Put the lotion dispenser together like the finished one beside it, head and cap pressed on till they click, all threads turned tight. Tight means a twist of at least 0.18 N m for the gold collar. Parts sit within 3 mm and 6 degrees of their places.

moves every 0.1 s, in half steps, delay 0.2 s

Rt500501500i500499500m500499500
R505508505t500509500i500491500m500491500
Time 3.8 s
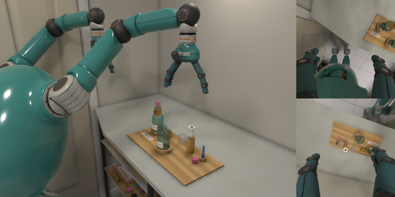C520 R534554438501600500419501559126t500425646i512574647m488574647e473509480 L442551510500600500580500441126t500575645i512426647m488426647e378506547

R512520513t500512500i500488500m500488500
R518544520t500511499i500489499m500489499
R525572528t500508499i500490499m500490499
R526592530t500506500i500489500m500489500
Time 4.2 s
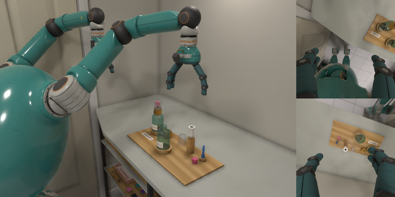C520 R535557440501600500419501559111t500435646i512563647m488563647e473511481 L442551510500600500580500441126t500575645i512426647m488426647e378506547

R526600530500500502500t500506500i500488500m500488500
R527602528t500506500i500488500m500488500e519550518
R525600526t500507500i500488500m500488500
R517582518t500508500i500488500m500488500
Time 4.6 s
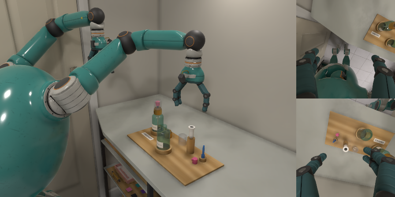C520 R541578446500600500419500559089t500444646i512550647m488550647e477521486 L442551510500600500580500441126t500575645i512426647m488426647e378506547

R510558510t500509500i500495500m500495500
R505532507t500509500i500495500m500495500
R504514503t500509500
R502506500t500504500i500499500m500499500
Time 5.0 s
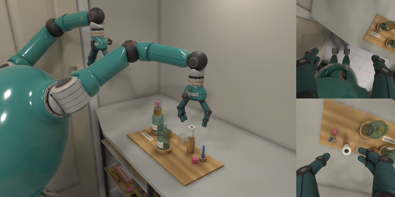C520 R544593449500600500419500559070t500452646i512539647m488539647e481530489 L442551510500600500580500441126t500575645i512426647m488426647e378506547

R500502500t500510499i500490499m500490499
Rt500504500i500499500m500499500
Rt500510499i500493499m500493499
Rt500499500i500504500m500504500
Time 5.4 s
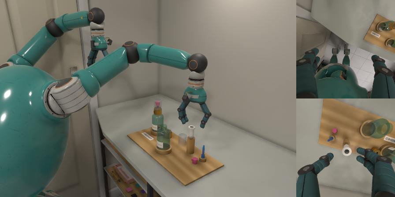C520 R545595450500600500419500559053t500463645i512533646m488533646e481531489 L442551510500600500580500441126t500575645i512426647m488426647e378506547

hold
hold
hold
R500502500t500501500i500500501m500500501
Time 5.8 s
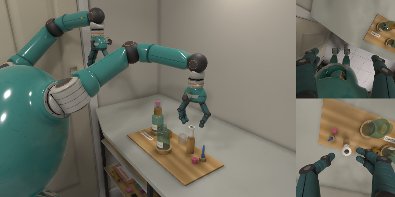C520 R545595450500600500419500559054t500464645i512535646m488535646e481531489 L442551510500600500580500441126t500575645i512426647m488426647e378506547

R498510500t500509500i500491500m500491500
R496520499t500512500i500488500m500488500
R496522499t500512500i500488500m500488500
R498518498t500512500i500488500m500488500
R500510498t500503500i500499500m500499500
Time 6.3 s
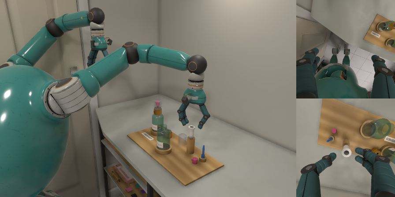C520 R544597450500600500419500559042t500470645i512529647m488529647e481532490 L442551510500600500580500441126t500575645i512426647m488426647e378506547

R500504500t500504499i500496499m500496499
Rt500503500i500496500m500496500
Rt500504500
Rt500503500i500496500m500496500
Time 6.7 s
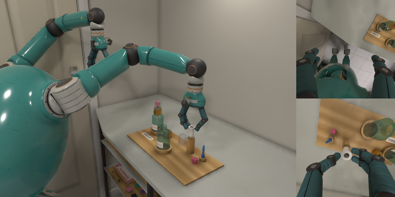C520 R544600449500600500419500559026t500479645i512522647m488522647e481534490 L442551510500600500580500441126t500575645i512426647m488426647e378506547

Rt500501500i500499500m500499500
Rt500504499i500497499m500497499
Rt500505498
Rt500507497i500495498m500495498e498492498
Rt500506498e496472491
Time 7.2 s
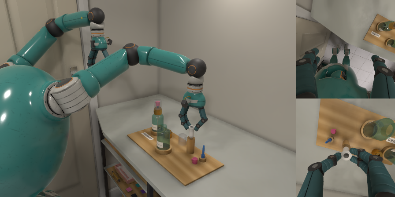C520 R544600450500600500419500559019t500482645i512518647m488518647e481534490 L442551510500600500580500441126t500575645i512426647m488426647e378506547

Re498456481
R500500498e497448475
Re497450473
R500484500
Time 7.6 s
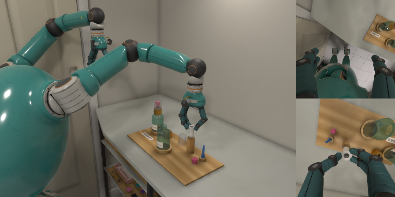C520 R544600450500600500419500559017t500483645i512517646m488517646e481528488 L442551510500600500580500441126t500575645i512426647m488426647e378506547

R500462500
R500444500
R500436500
R500432500
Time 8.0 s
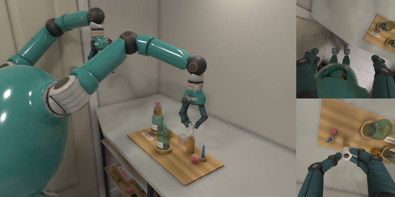C520 R544596449500600500420500559017t500483645i512517646m488517646e479520484 L442551510500600500580500441126t500575645i512426647m488426647e378506547

R500434500
R494440501
R483452503
R460458506
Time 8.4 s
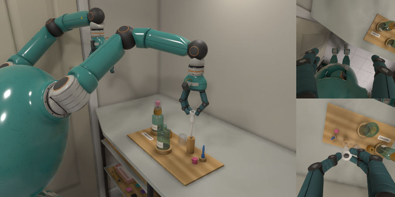C520 R544581449500600500419500559017t500483645i512517646m488517646e477515482 L442551510500600500580500441126t500575645i512426647m488426647e378506547

R431464508e436466513
R410470512e415460515
R401476512e408468518
R418488510
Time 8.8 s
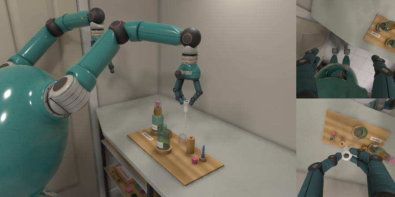C520 R536572451500600500419500559017t500483645i512517646m488517646e468509484 L442551510500600500580500441126t500575645i512426647m488426647e378506547

R443500507e447488508
R471506504e472488498
R487504501
hold
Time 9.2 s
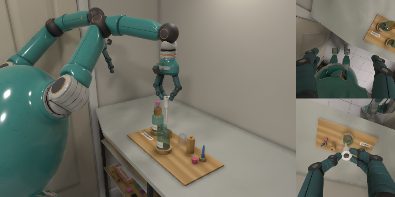C520 R518569453501600500419500559017t500483645i512517646m488517646e451504487 L441551510500600500580500441126t500575645i512426647m488426647e378506547

R498500500
hold
R500500500
hold
hold
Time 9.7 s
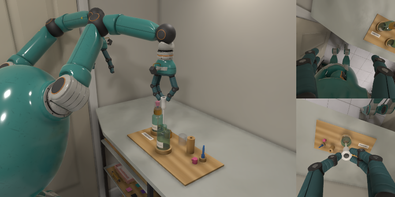C520 R516569453500600500419500559017t500483645i512517646m488517646e449503487 L442551510500600500580500441126t500575645i512426647m488426647e378506547

hold
Re495486487
Re491472474
R500500500e491472474
R500514500502500498500e497492493
R500530502503500496500e503514515
